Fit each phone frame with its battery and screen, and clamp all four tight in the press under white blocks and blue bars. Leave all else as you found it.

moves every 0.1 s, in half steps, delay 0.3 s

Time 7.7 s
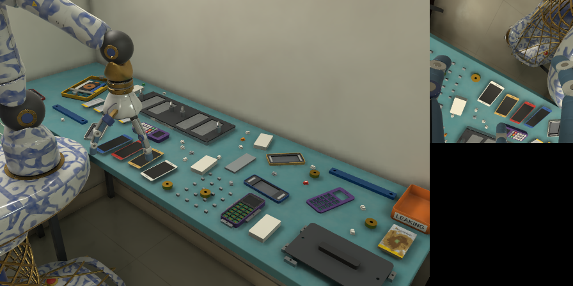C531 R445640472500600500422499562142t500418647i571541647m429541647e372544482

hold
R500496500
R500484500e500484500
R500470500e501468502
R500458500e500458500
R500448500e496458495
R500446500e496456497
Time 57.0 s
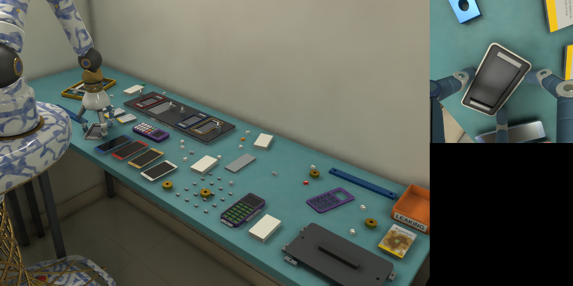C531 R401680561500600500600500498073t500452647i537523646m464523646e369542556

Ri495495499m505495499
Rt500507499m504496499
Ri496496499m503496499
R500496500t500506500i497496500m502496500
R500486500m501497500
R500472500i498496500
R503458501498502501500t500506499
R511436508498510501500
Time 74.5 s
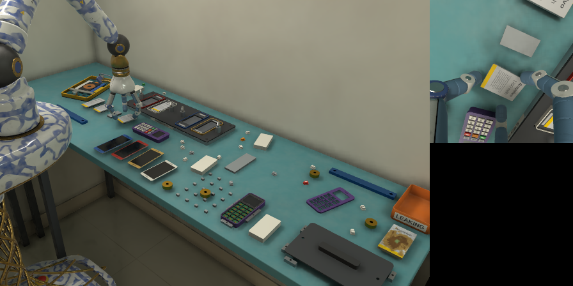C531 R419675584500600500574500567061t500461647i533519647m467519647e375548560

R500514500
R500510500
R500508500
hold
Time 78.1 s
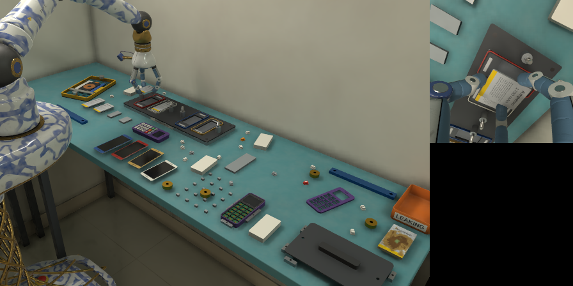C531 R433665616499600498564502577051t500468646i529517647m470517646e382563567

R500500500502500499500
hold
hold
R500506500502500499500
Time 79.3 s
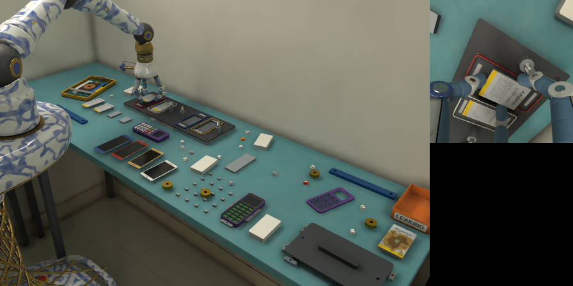C531 R434674617500600501564500577051t500468646i529517647m470517646e384568569

Rt500499500i501500500m499500500
R500500500t500499500i501501500m499501500
Rt500498500i502501500m498501500
Rt500497500i502501500m498501500
Rt500497500m499501500
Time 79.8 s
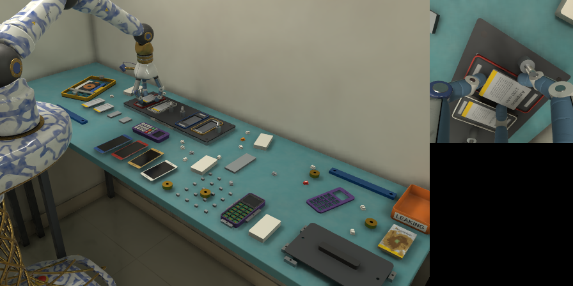C531 R434674617500600501564500577053t500467646i530518647m469518646e384568569

Rm501500500
Rt500499500m501500500
Rt500499500
hold
hold
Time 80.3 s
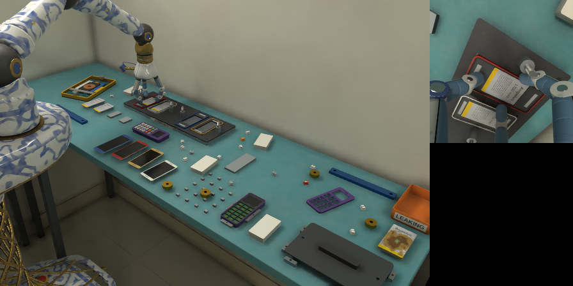C531 R434674617500600501564500577058t500463646i532519647m468519646e384568569

R500482500
R499460498
R494442496e480468490
R481434493
R448444485
R415462472
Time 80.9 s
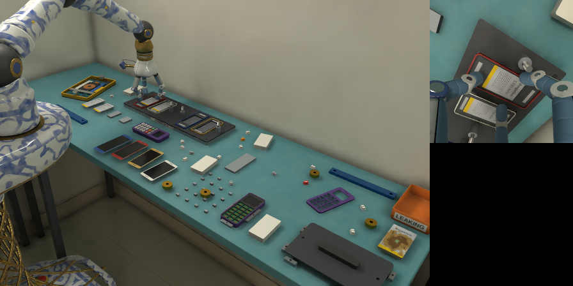C531 R434669617500600501564499577058t500463647i532519647m468519646e382564568

R398478467497502499500
R392492465
R393508467
R396522468
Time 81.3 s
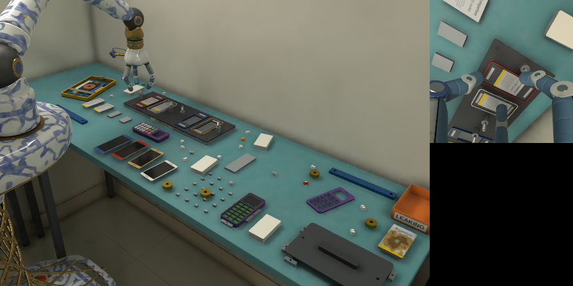C531 R421659613500600502564499577058t500463647i532519647m468519646e370551563

R409546473e449498496
R429568477
R458568487498500501500
R484554494
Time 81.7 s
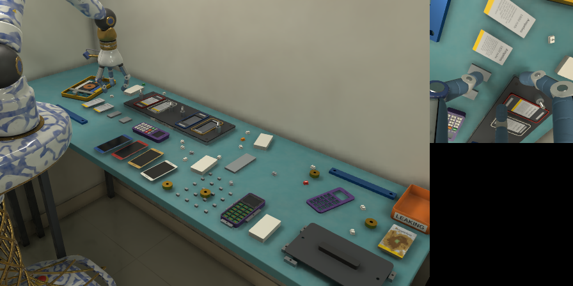C531 R402660606501600501564499576058t500463647i532519647m468519646e360546559

R497530499
hold
hold
hold
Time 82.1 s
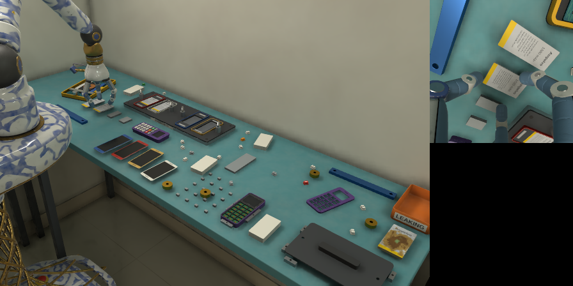C531 R392673603501600500565500576058t500463647i532519647m468519646e356550562

R500508500
R500516500
R500518500
R500516500501500502500
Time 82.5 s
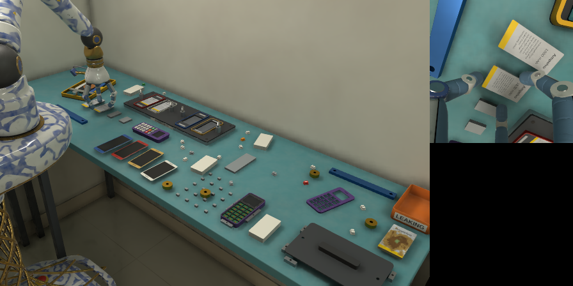C531 R391675603500600500564500576058t500463647i532519647m468519646e356551562

R500512500
R502508499
hold
R500500500
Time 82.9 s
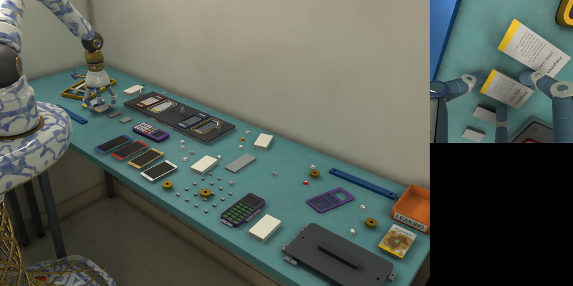C531 R391679603500600500564500576058t500463647i532519647m468519646e358554564

Rt500503500i497498500m502498500
Rt500505500i495497500m504497500
Rt500505500
Rt500505500i495497500m504498500
Rt500502500i499499499m500501500
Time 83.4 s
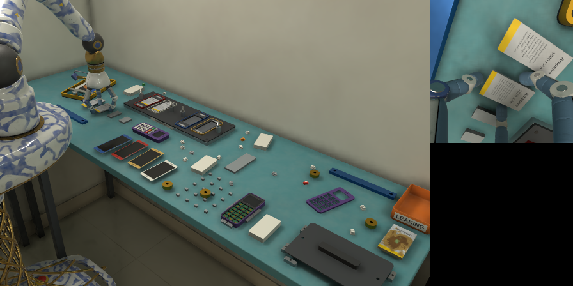C531 R391679603500600500564500576053t500466646i529517647m470517646e358554564

Rt500503499i495497498m504498499
Rt500504498i492496497m507496497
Ri493496498
Rt500504499i493496498m508496498
Ri493497498
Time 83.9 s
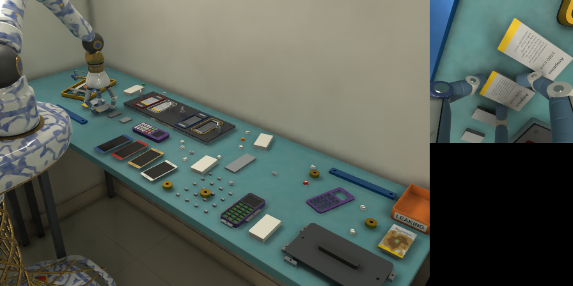C531 R391679603500600500564500576049t500469647i528516647m471517647e358554564

hold
Rm506497498
Ri493498498
R500498500i494498499m505497499
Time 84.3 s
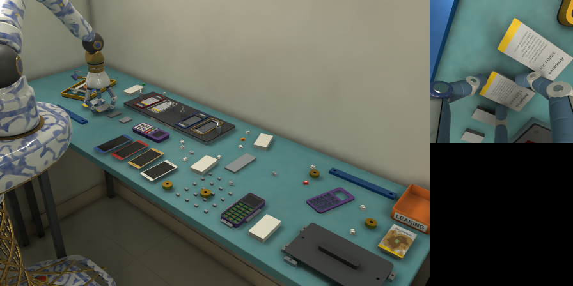C531 R391679603500600500564500576047t500469646i527515646m472516646e358554564

R500492500t500503499m505498499
R500484500i494498499
R500472500
R504460498t500502500
R515438495
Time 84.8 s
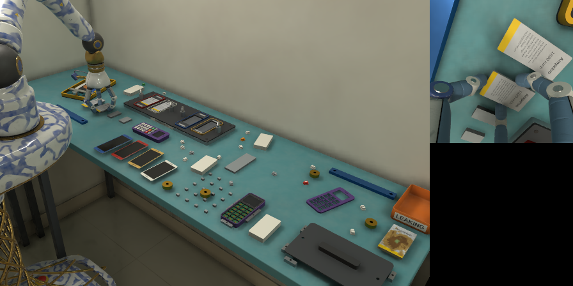C531 R392679603500600500564500576047t500469646i527515647m471516646e358553564

R533422491e500460471
R558428483i495499499
R582448476
R600472472498500501500
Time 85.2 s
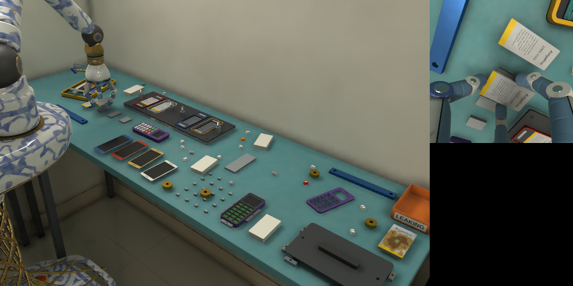C531 R394668603499600500564500576047t500469647i527516647m471516646e357546558

R604488472
R603498470
R605500469
R605502469e563520505
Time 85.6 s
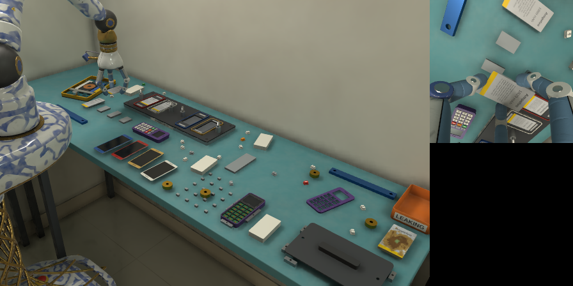C531 R409658599499600500564500577047t500469647i527516647m471516646e364543556

R605502469e562524504
R603500470e564524500
R603500470e567526497
R603500470e569528496
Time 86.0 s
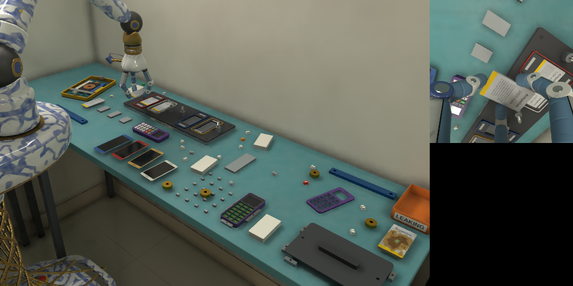C531 R434659592498600500564501577047t500469647i527516647m471516646e382547557

R605500469e570532493
R605504469e572540492
R601514469e573548489
R582534476e565550491
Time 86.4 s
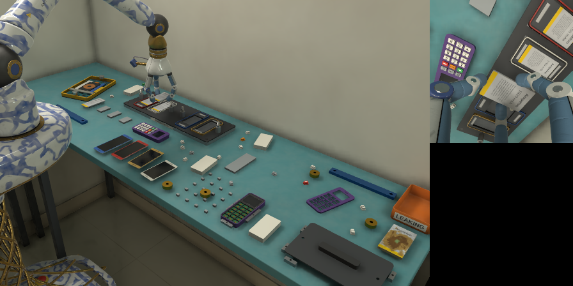C531 R453659586498600500564501577047t500469647i527516647m471516646e393551557

R560552482502500499500e553552495
R531552492
R510542497
R498522501i495498498m506499499
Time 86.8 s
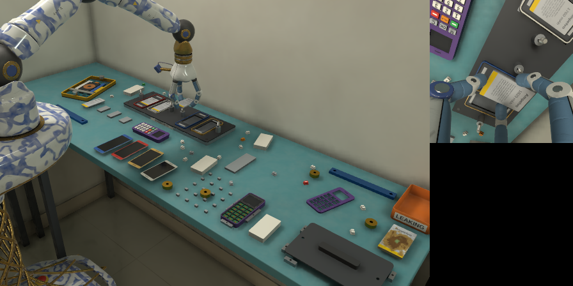C531 R474662580498600499564502577047t500469647i527516647m471516646e408561555

R498508501500500500500
hold
hold
R499504498501498497500
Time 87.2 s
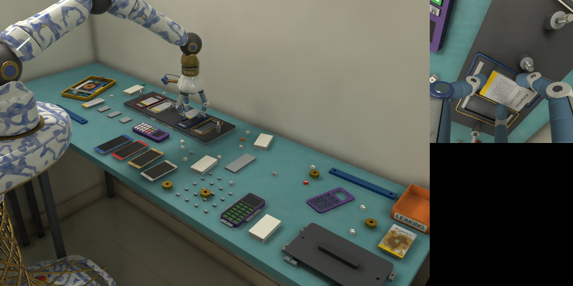C531 R478671579498600500564501577047t500469647i527516647m471517647e413568555

R501508497500498496500
R500510500498498496500
R500510500
R500508500
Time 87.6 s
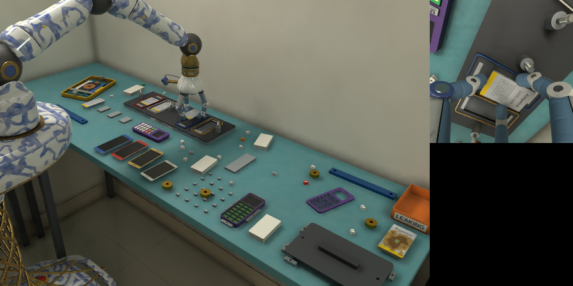C531 R478672579499600500564500577047t500469647i527516647m472517647e413568555

R500506500
hold
Rt500501499i496499499m504498499
Rt500501500i499500500m501499500
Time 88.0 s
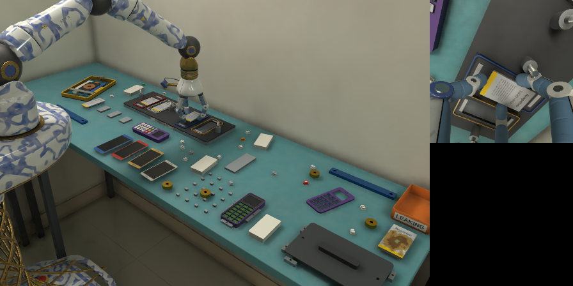C531 R478674579500600499563500578047t500469647i527516647m472517647e413569556

Rt500499500i501500500m499500500
Rt500499500i501501500m499501500
Rt500498500i502501500m499501500
Rt500497500i502501500m498502500
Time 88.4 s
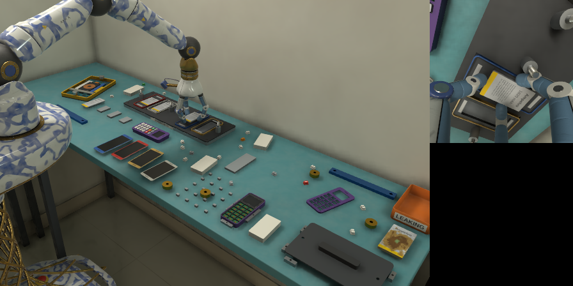C531 R478674579500600499563500578048t500469647i527516647m471517647e413569556

Ri503501500
Ri503501500m500501500
Ri503501500
hold
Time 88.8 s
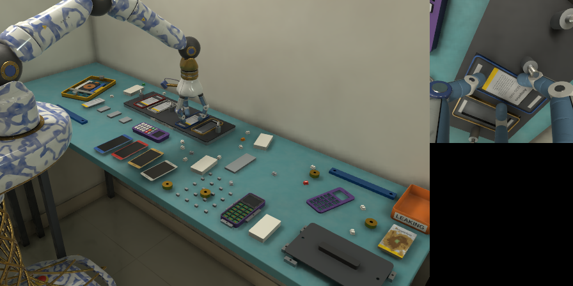C531 R478674579500600499563500578054t500466647i529517647m469518647e413569556

Rm500499500
hold
Ri503501500
R500498500
R500482500i503500500
R499462498500498500500t500497500i505501500m498501500
R495444494500492500500t500491500i507504500m493504500
R487436486500482500500t500488500i508505500m491506500
R462446463500462500500
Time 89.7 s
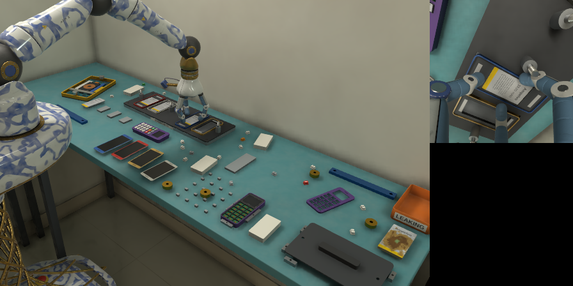C531 R478672579500600499563500578056t500465647i532518646m469518647e412567555

R437462439501444502500e460416468
R424478425499434503500
R421490423498432501500
R420498421498432501500
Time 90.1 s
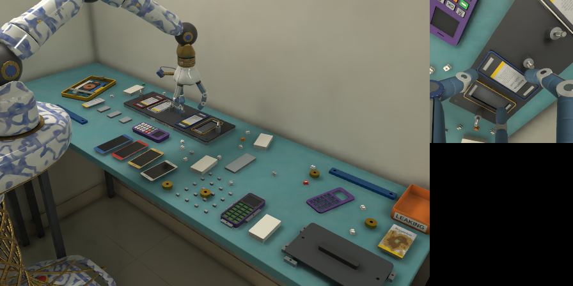C531 R474661575501600500551500586075t500454647i539523646m461523647e408557552

R419500424498434501500
R419500424498432501500
R421502423499432503500
R421510423499432503500
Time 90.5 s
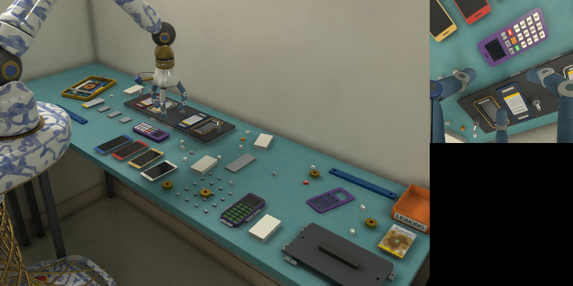C531 R458658559501600501505499600078t500453647i540523646m460524647e401540542

R427524426498434501500
R437550437498434501500
R451570453498438501500
R472570474499456503500
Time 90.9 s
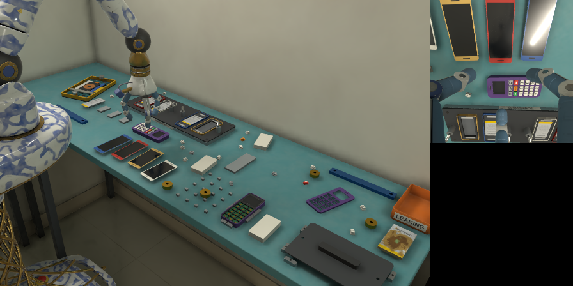C531 R439660541500600501451499587078t500453647i540523646m460524647e398528525

R489552490499478503500
R497528499500492500500
hold
hold
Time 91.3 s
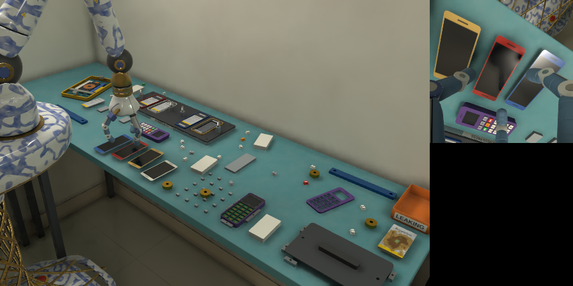C531 R430673532499600500422499563078t500453647i540523646m460524647e409533524

hold
hold
hold
R502508499
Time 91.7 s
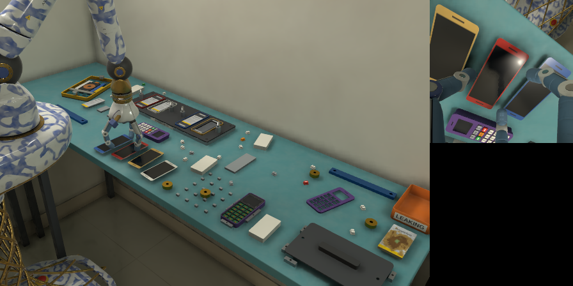C531 R430675532499600500421499561078t500453647i540523646m460524647e410534524

R502518499
R502520499
R500516500
R500512500
R502508499
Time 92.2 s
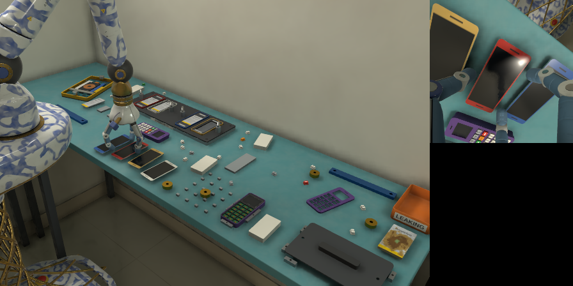C531 R430678532499600500421499561078t500453647i540523646m460524647e412535524

hold
Rm499499500
hold
Rt500503500i498499500m502497500
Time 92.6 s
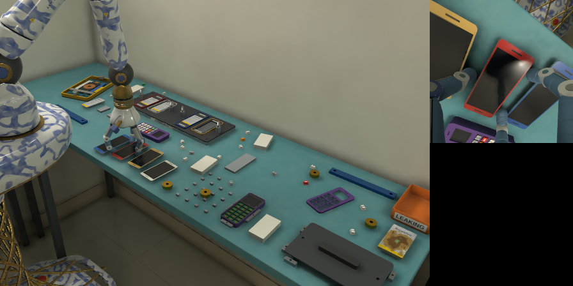C531 R431680532499600500421499561078t500453647i540523646m460524647e414537525

Rt500505500i496497500m504497500
Rt500505500m504497500
Rt500505500i496498500m504497500
Rt500501500i496498500m504497500
Ri500500501m504497500
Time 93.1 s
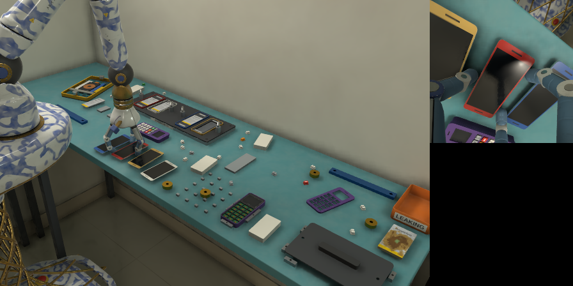C531 R431680532499600500421499561071t500457647i538522646m462522647e414538525

Ri501500500m504497500
Rm505497500
Ri499499500m501499500
Rt500505499i493496499m505497499
Rt500506499i493495499m506496499
Rt500506499
Rt500507499i497497499m505496499
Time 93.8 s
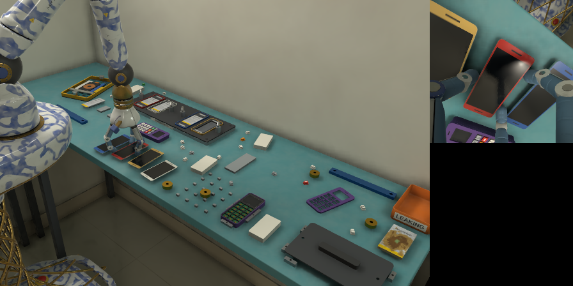C531 R431680532499600500421499561069t500457647i536521647m464521647e414537525

Rt500506499m504496499
Ri498496499
hold
Rt500505499i500497500m501496499
R500498500t500504499
R500494500i501498500m500496500
R500486500m500497500
R500472500t500504500
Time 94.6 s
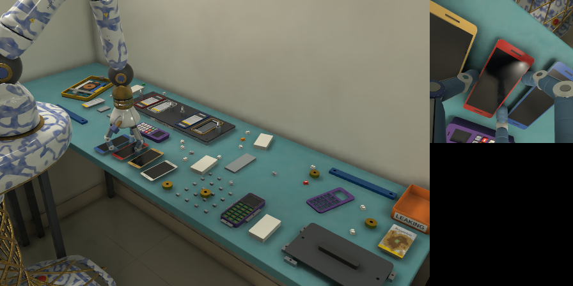C531 R431680532499600500421499561064t500457647i533520646m467520646e414538525

R499458503e457470503
R499438512e436460504
R500422529497502499500e423456502
R502428555m500498500e429468510
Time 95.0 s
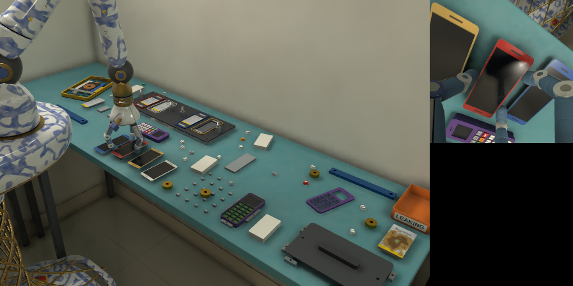C531 R431677532499600500421499561065t500457646i534520646m466520646e411535524

R503444581e444486522
R506468599e466504536
R505488607501502502500e482518546
R504498609e489526552
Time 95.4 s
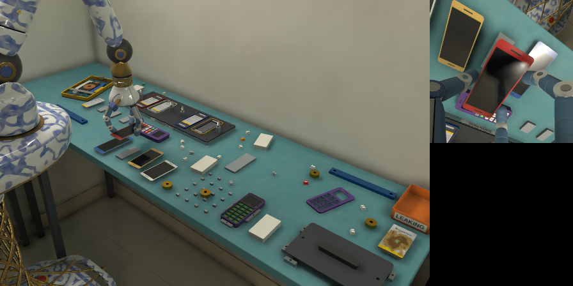C531 R431662538500600499422500562066t500457647i534520646m466520646e397527525

R503500607e492528553
R503500607502500499500
R503500607502502499500
R505500608
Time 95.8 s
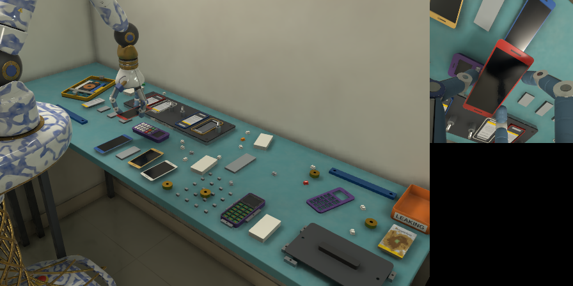C531 R431658560499600499422500563066t500457647i534520646m466520647e392530534

R505500607
R505500607502502499500
R503502607
R505506607
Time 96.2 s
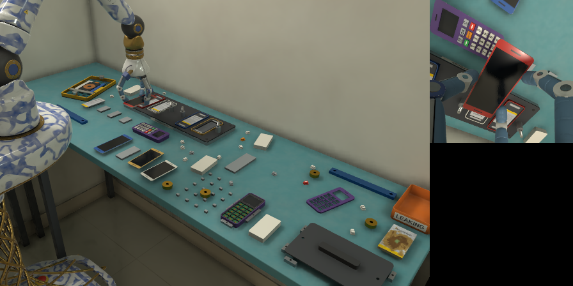C531 R432658586499600499423500564066t500457647i534520646m466520647e390540548

R505514602
R503536585504502498500e505572547
R504554563e506570539
R502552532e510552526
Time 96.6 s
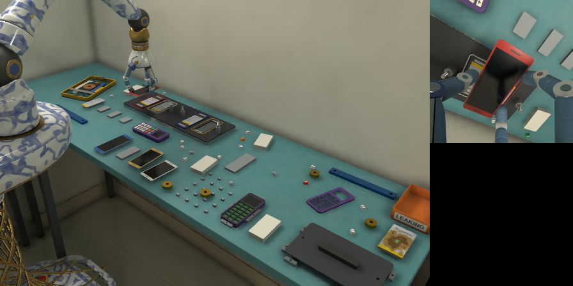C531 R433659609499600499423500564066t500457647i534520646m466520647e391553559

R503542510e508530512
R502522499e504512505
Re501502502
hold
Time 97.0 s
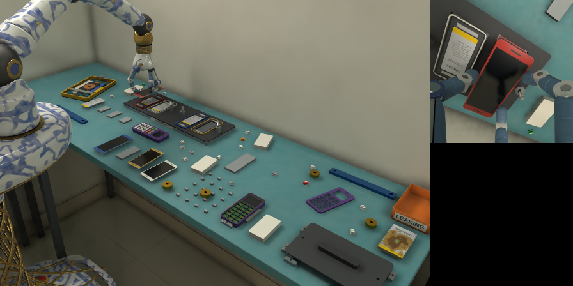C531 R433668620500600499424500565066t500457647i534520646m466520647e392563564

hold
R500506500
R498512501
R498514501
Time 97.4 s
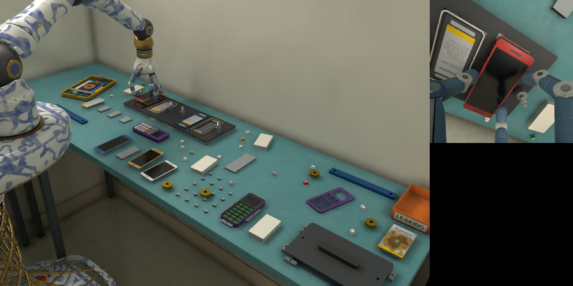C531 R433671620500600500424500565066t500457647i534520646m466520647e392564565

R500512500
R502510499
R500506500
hold
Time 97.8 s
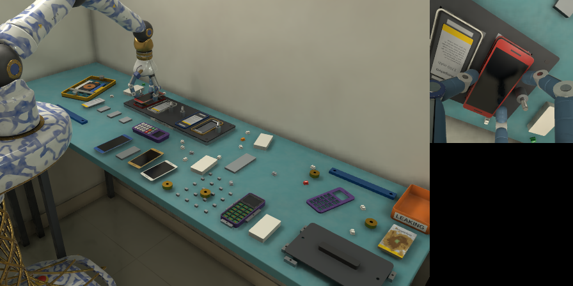C531 R433673620500600500424500565066t500457647i534520646m466520647e393566565

R499500498t500503500i500499500
Rt500501500m500499500
Rt500499500i501500500m499500500
Rt500499500i501501500m499501500
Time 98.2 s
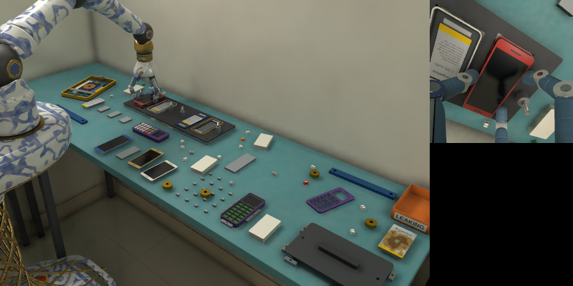C531 R433674620500600500424500565066t500457647i534520646m466520647e393567565

Rt500498500i502501500m498501500
Rt500498500i503502500m497502500
Rt500498500i504502500m496502500
Rt500500499
Ri503501500
